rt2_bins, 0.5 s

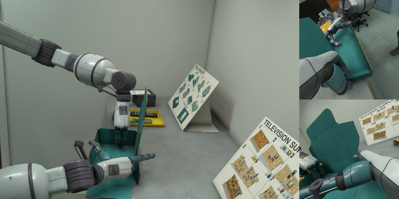R 660 -113 844, 21 84 -50, 98 -17 12, 119, tips 110 -32 111, 48 181 115, 7 59 144. L 688 92 851, 0 27 -96, 1 96 27, 2, tips 20 -43 152, 25 -71 152, 9 -59 85. Base. Camera 461 -1100 1439, 27 91 -31, 96 -26 8

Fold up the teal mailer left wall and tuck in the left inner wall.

0 128 128 128 128 128 128 1 128 128 128 123 128 129 126 127 127 128 129 130 128 128 128 255 128 128 128 128 128 128 128 128 128 128 128 128
